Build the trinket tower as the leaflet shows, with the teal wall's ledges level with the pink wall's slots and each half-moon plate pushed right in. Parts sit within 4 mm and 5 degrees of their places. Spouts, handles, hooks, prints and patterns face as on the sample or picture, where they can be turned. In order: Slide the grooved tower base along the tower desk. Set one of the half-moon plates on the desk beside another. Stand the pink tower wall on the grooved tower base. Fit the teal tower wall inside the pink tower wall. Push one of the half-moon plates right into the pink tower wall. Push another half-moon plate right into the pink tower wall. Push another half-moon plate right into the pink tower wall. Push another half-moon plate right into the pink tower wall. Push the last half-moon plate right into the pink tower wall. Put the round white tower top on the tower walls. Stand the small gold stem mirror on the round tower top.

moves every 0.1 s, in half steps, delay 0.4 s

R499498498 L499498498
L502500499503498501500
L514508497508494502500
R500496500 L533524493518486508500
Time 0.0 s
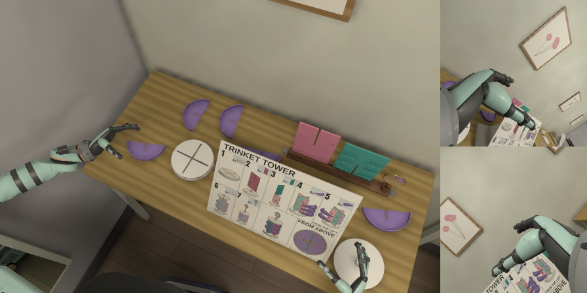C563 R559713286462483591592489537080t513490603i518589604m503590605e519719175 L423710365592483466465499406081t513510603i518411604m503411605e322703310

L548542492530474513500
L553554494537464521500
L548564497539458534500
L531574499536452544500e561612424
L504586500528452555500e571612400
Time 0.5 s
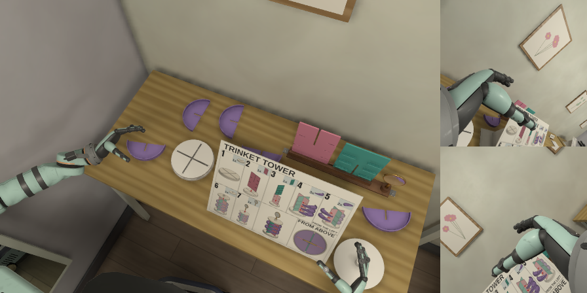C563 R559713286462483591592489537080t513490603i518589604m503590605e519719175 L428714364596491472472507404081t513510603i518411604m503411605e324708309

L475598496515458565500e576602384
L452606487505466568500e577582378
L439606476495476566500e574560385
L437594468488486557500e565538403
L446574468487492543500e550524425
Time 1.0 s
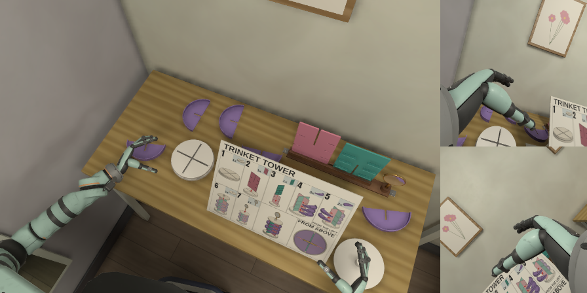C563 R559713286462483591592489537080t513490603i518589604m503590605e519719175 L436737365593533514502533406081t513510603i518411604m503410605e339737292

L464544476492496527500e532512455
L484518491495500512500e516506480
L496504500e507502496
L498500501e502500499
hold
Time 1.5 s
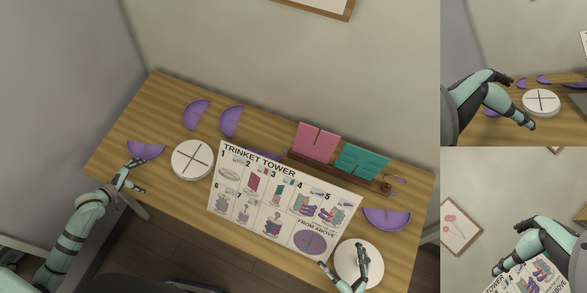C563 R559713285462483591592489537080t513490603i518589604m503590605e519719175 L421762359564573524501530405081t513510603i518411604m503410605e356751264

hold
hold
L498496501
hold
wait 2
R498494508498500496500
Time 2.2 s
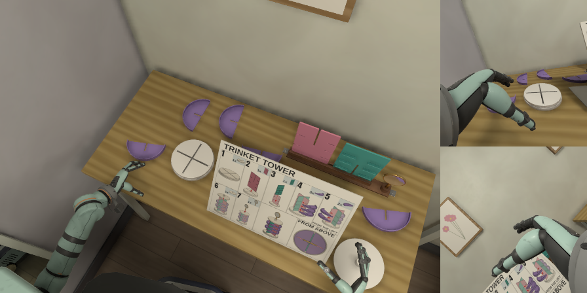C563 R559713285462483591592489537080t513490603i518589604m503590605e519719175 L419765357560577522500528404081t513510603i518411604m503410605e359752262

R500488525495500487500
R501478552489500472500e549490528
R498468581482498455500e579478544
R492458602476496440500e593468561 L499498503
R484450613471494425500e600454575
R471442614467490413500e601434584
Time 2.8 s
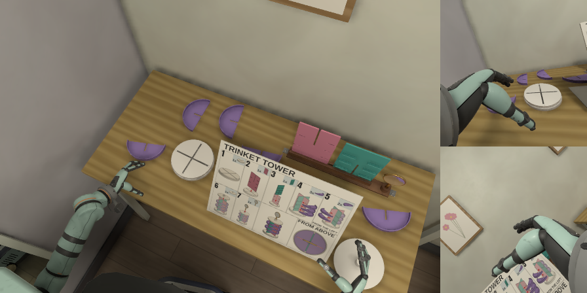C563 R559713287461484591592487537080t513490603i518589604m503590605e521719176 L419764358560577522500528404081t513510603i518411604m503410605e359752262

R461440603466484405500e591422587
R458440586468482404500e575412582
R456444565470480407500e556408574
R460450544476480418500e539414559
R470460528481482435500e524432544
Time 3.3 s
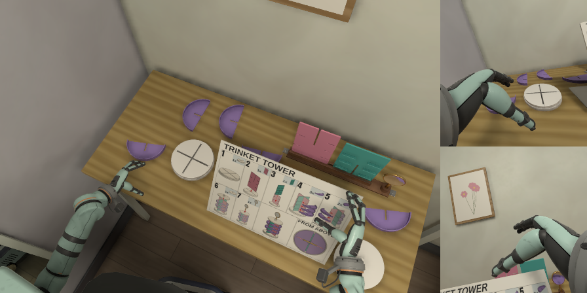C563 R556703314461532587567445550080t513490603i518589604m503590605e546708194 L419764358560577522500528404081t513510603i518411604m503410605e359752262

R481472515489488458500e513454527
R490484503496496480500
hold
R497496499500500500500
hold
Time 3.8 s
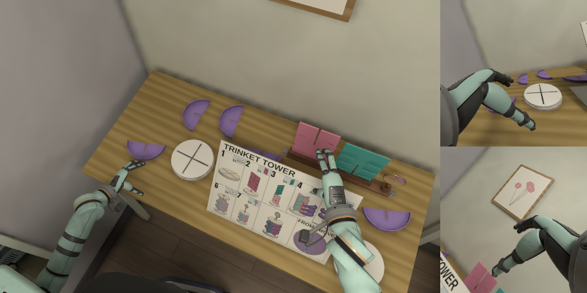C563 R547691331491572568503432573080t513490603i518589604m503590605e560686212 L419764358560577522500528404081t513510603i518411604m503410605e359752262

hold
B504498498
B515493493
B529487488
B540481483
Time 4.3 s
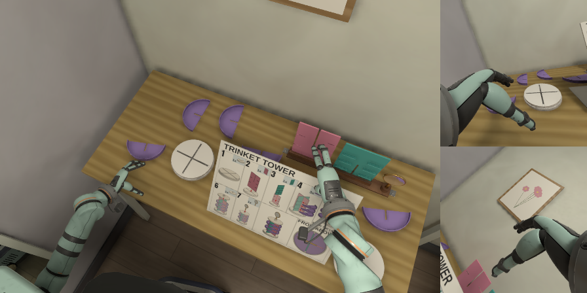C563 R547690331496574567496433574080t513490603i518589604m503590605e560683214 L419764358560577522500528404081t513510603i518411604m503410605e359752262

R514508520 B547478480
B549477479
B545478481
B536482484
B524489489
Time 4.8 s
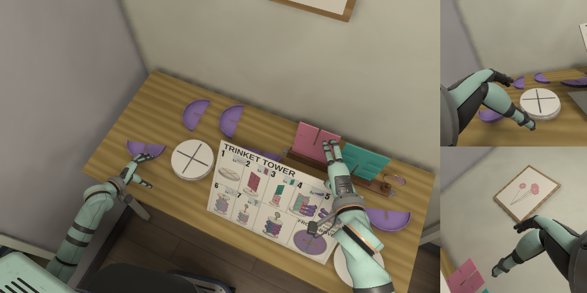C563 R555689335499574567498433574080t513490603i518589604m503590605e567683219 L429764367561577521497528404081t513510603i518411604m503410605e367752274

hold
hold
hold
hold
hold
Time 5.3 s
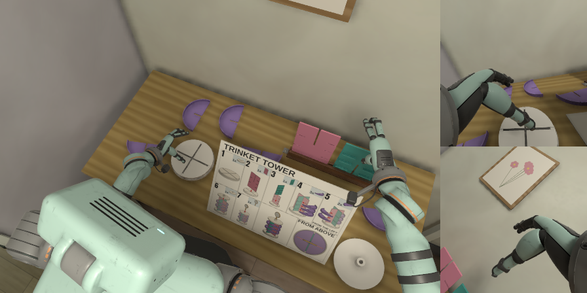C563 R580691349502575566504434575080t513490603i518589604m503590605e579683228 L455765387561577516490527404081t513510603i518411604m503410605e383752296

hold
hold
hold
hold
hold
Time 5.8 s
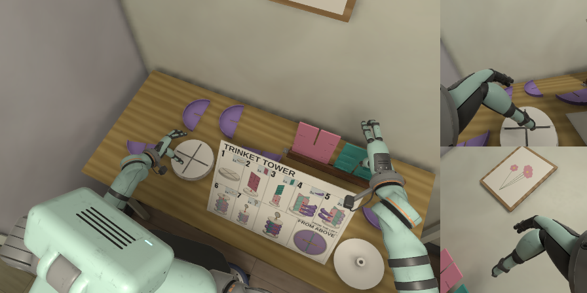C563 R577689346503574567503433574080t513490603i518589604m503590605e580683229 L453764386562577516490528405081t513510603i518411604m503410605e384752297

R496498498
R498508501e500506500 L500508500e503510501
R499524503e500520500 L501526502e503526501
R499540503e501536502 L498540501e500540500
R498546501e500544500 L497548499e500546500
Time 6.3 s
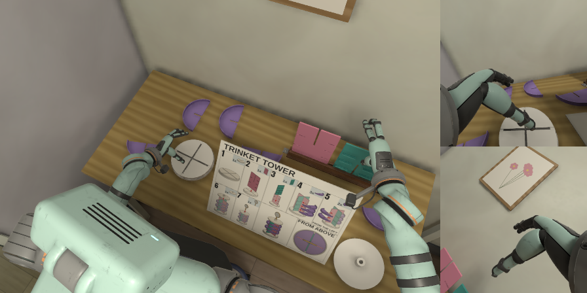C563 R578690347503574567503433574080t513490603i518589604m503590605e580683229 L453764386562577516490528404081t513510603i518411604m503410605e384752297

R497544499e500546500 L497546499e500546500
R494540499e500544500 L497542499e500544500
R496536498e500542500 L497536499e501542502
R497534499e500540500 L499534498e501542502
R497524499e501536502 L499524498e502542503
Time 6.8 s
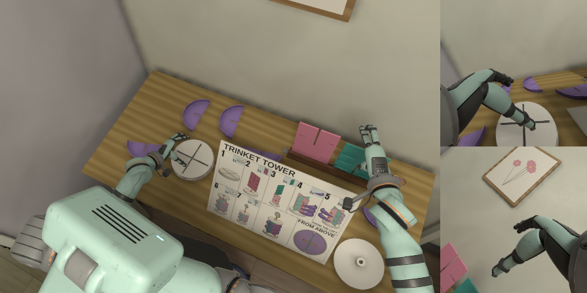C563 R578697347503575567503433574080t513490603i518589604m503590605e580690229 L453772386562577516490528404081t513510603i518411604m503410605e384759296

R496506498e500522500 Le502530503
hold
hold
hold
hold
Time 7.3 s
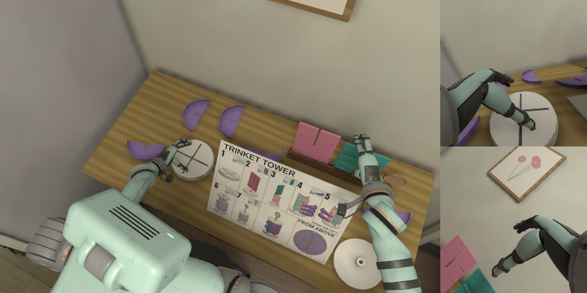C563 R578709348503574567503433574080t513490603i518589604m503590605e580702229 L453784386562577516490528404081t513510603i518411604m503410605e384771297

hold
E514503
E541509
E575517
E604524
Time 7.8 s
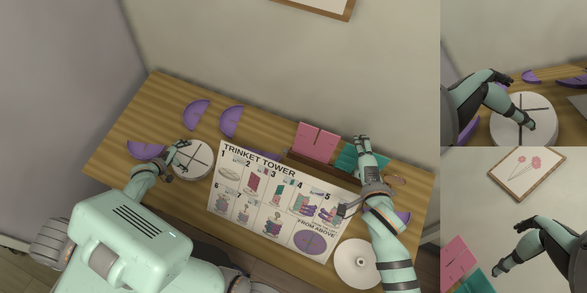C563 R578709347503574567503433574080t513490603i518589604m503590605e580702229 L453784386562577516490528404081t513510603i518411604m503410605e384773297

E621528
E622528
E606524
E574517
hold
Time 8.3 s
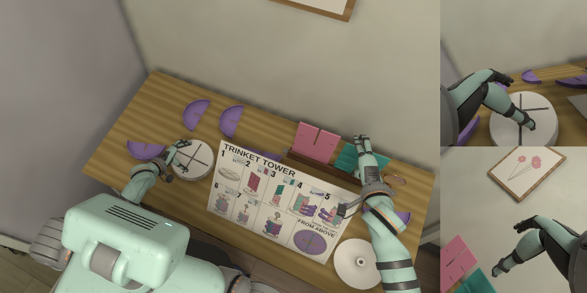C563 R578709347503574567503433574080t513490603i518589604m503590605e580703229 L453784386562577516490528404081t513510603i518411604m503410605e384773297

hold
hold
hold
hold
hold
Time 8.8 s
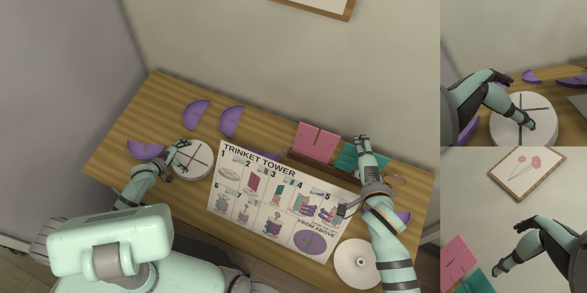C563 R578709347503574567503433574080t513490603i518589604m503590605e580703229 L453784386562577516490528404081t513510603i518411604m503410605e384773297

hold
hold
Li501500500
Lm501500500
Li502500500m502500500
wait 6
Ri501500500
Rm501500500
Ri502500500m502500500
hold
hold
hold
hold
hold
Rt500505501i500492501m500494500 L500492502500502508500t500495501i500508501m500506500e492496519
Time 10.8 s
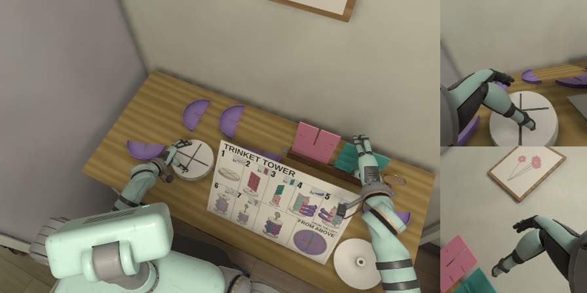C563 R578709347503574567503433574080t513490603i520589604m505590605e580703229 L453784386562577516490528404081t513510603i520411604m505410605e384773297

Rt500511501i500486501m500489500 L503484505499506516500t500489501i500513501m500511500e486494538
Rt500512501i500486501m500488500 L507478507497508524500t500492501i500509501m500512500e494494550
Rt500512500i500489500m500488500 L506474511498510530500t500495500i500504500m500505500e508494555
Rt500511500i500489500m500488500 L508472512498512532500t500495500i500502500m500504500
Rt500512500i500489500m500488500 L506472511497514534500m500502500
Rt500512500i500494500m500488500 L504480513495514534500t500486500i500507500m500507499
Rm500497499 L502490513495514534500t500497500i500501500m500502500
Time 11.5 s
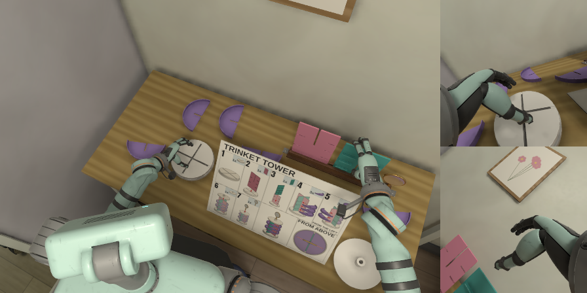C563 R578709347503574567503433574063t513501605i520575606m505579605e580703229 L454781388551585513482525405067t513501605i520422606m505421605e383772304

Rt500499500i500497500m500499500 L500508512495516534500t500501500
Rt500502500m500498500 L500526510494516531500m500498501
Rt500508498i500494499m500494499 L501542506495514527500
Rt500502500i500499500m500498500 L502554502497514524500m500499500
Rt500506499i500497499m500497499 L500552502499510516500
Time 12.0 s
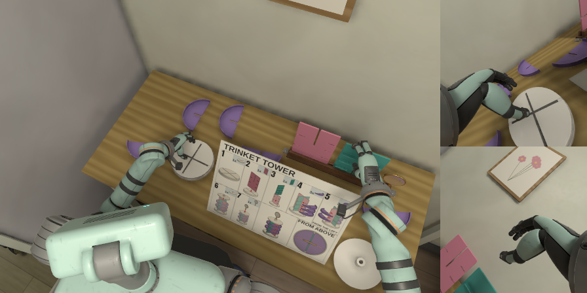C563 R578710347503574567503433574036t513516605i520564606m505564605e580703229 L455778391522597505463513408053t513492605i520426606m505426605e387769319

Rt500498501i500502500m500501501 L498542500498504508500
L498522498
L498508498500500500500
L498500500
Rt500499500
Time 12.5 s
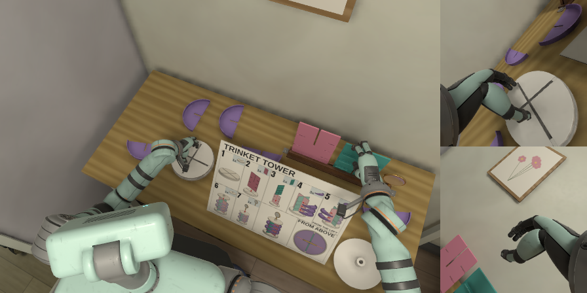C563 R578709347503574567503433574028t513520604i520559605m505561605e580703229 L455791393500600500451500413059t513496605i520425606m505424605e389766326

hold
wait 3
R495494497 L496496497
R495492497
hold
hold
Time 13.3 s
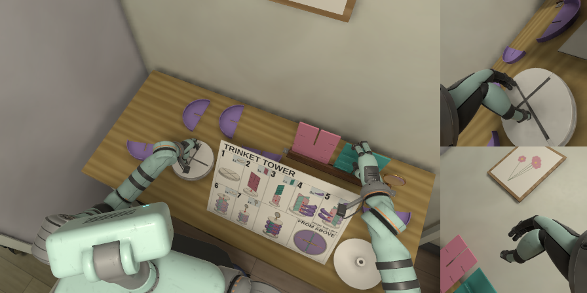C563 R578709347503574567503433574032t513517605i520561605m505562605e580703229 L455793393500600500451500413059t513496605i520425606m505424605e389766326

L500512500
L500524500
L498520500
L498512498
L498510498
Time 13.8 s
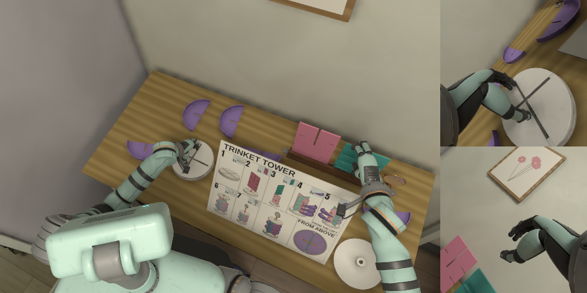C563 R578709347503574567503433574032t513517605i520561605m505562605e580702228 L455793393500600500451500413059t513496605i520425606m505424605e389766325

L498508500
hold
L498508500
Lt500501500
hold
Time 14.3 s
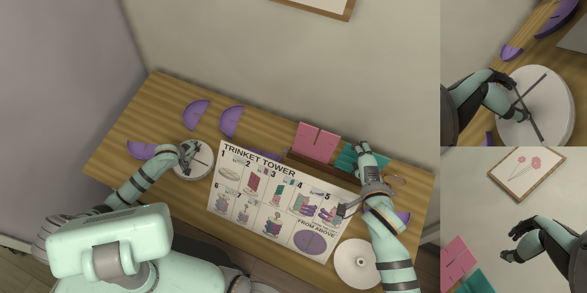C563 R578709347503574567503433574032t513517605i520561605m505562605e580702228 L456798393500600500451500413059t513496605i520425606m505425605e389767325

hold
L481508484i501499500m501499501
L463508468
L444508452
L430508439m500503501
L425508436i499500500m499504501
L428508441m499509500e432494442
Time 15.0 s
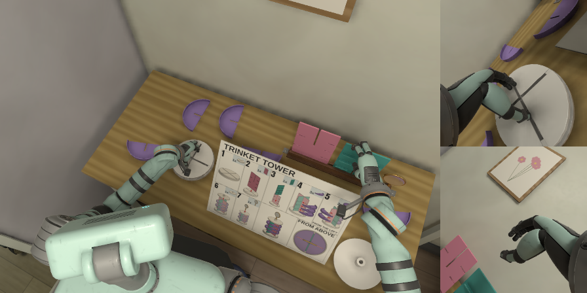C563 R578709347503574567503433574032t513517605i520561605m505562605e580702229 L454798392500600501451501413060t513496605i520425606m505423605e387767324

L442508452m498510500
L460506466m499510500
L477506481m499509500
Li500501500m499508501
Li500503500m500500501
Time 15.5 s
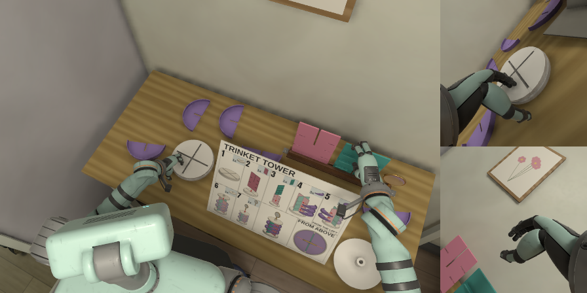C563 R578709347503574567503433574032t513517605i520561605m505562605e580702229 L438798377501600502451502413063t513497605i520424605m506418605e371768309

Li500504500m500497500
Li500505501m500496500
hold
L496504497t500503500i499503501m500495500
L496498497t500508500i499498501m500491500
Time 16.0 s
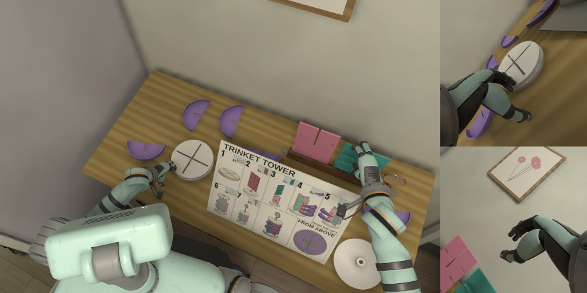C563 R578709347503574567503433574032t513517605i520561605m505562605e580702229 L433798373501600501451502413060t513497605i520421605m505429606e367767304

L496488499i499497501
L498472500i499496501
L498458500
L500450500i500499499
L502444502500504500500
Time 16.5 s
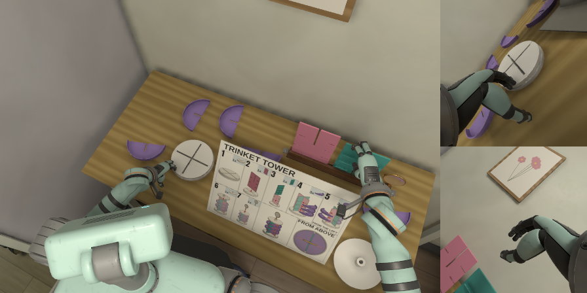C563 R578709347503574567503433574032t513517605i520561605m505562605e580702229 L433798373501600501451501413067t513500605i520420605m505421606e367767304

L507438507502512500500
L512434513504520501500
L516438520506528501500
L520446524508534502500
L522454525508536500500
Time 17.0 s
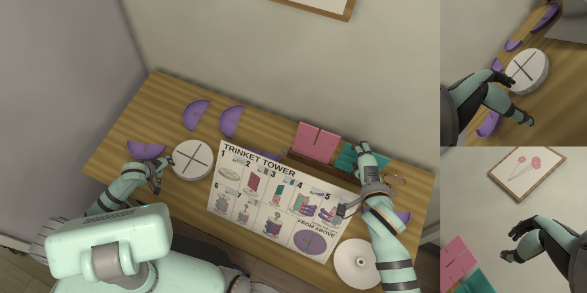C563 R578709347503574567503433574032t513517605i520561605m505562605e580702229 L433787373500600500450500413076t513505605i519417606m505416606e368767308

L522460523508536500500
L522468525508534500500
L524472525508534500500
L523476527508536500500
L525482529508536502500
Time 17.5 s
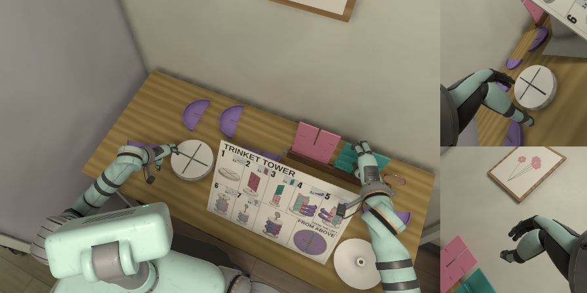C563 R578709347503574567503433574032t513517605i520561605m505562605e580702229 L438772379500600506429504430076t513505605i520417605m505416606e368762323

L524488531508536502500e519486536
L526494532508536502500
L528502532508534502500
L528510532510534502500
L528518532510536502500
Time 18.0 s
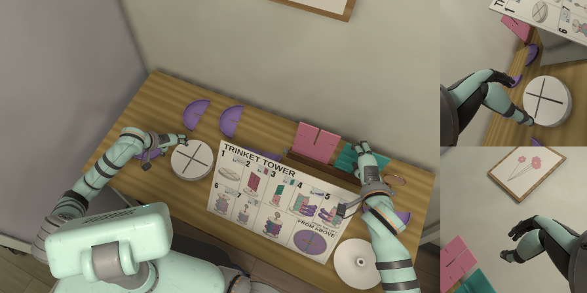C563 R578709347503574567503433574032t513517605i520561605m505562605e580702228 L446765387502599514409508458076t513505605i520417605m505416606e369755335

L526522532508536502500
L525526529508534502500
L525530527510534502500
L526534525510536502500e546494515
L526534525510536502500
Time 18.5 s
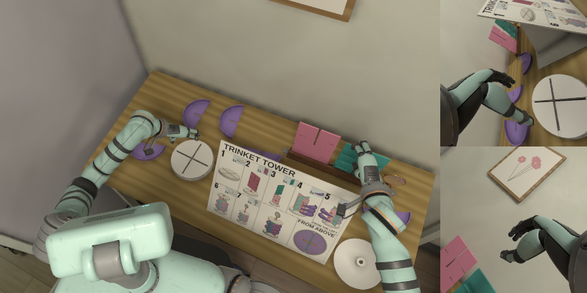C563 R578709347503574567503433574032t513517605i520561605m505562605e580703228 L454768396506598520401508492076t513505605i520417605m505416606e377751344

L526538525512536502500
L524544523510534502500
L520550520510532502500
L517552518509528504500
L512548513506520501500
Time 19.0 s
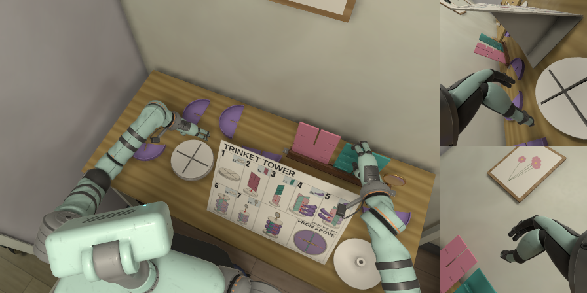C563 R578709347503574567503433574032t513517605i520561605m505562605e580702228 L462777405512596524404505526076t513505605i520417605m505416606e388749350

L505540505504510501500
L500522500502504500500
hold
L496498499
hold
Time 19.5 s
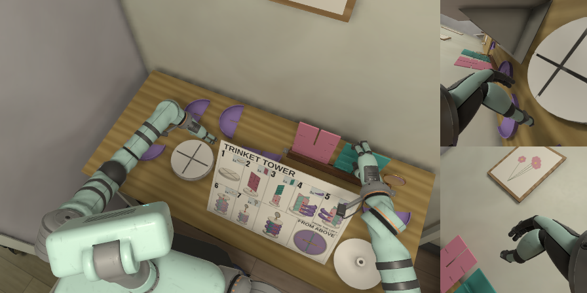C563 R578709347503574567503433574032t513517605i520561605m505562605e580703228 L468791411517595527414501552076t513505605i520417605m505416606e401745354

hold
hold
L498514500502500500500
L498530498
L497534495502500498500
L493530493
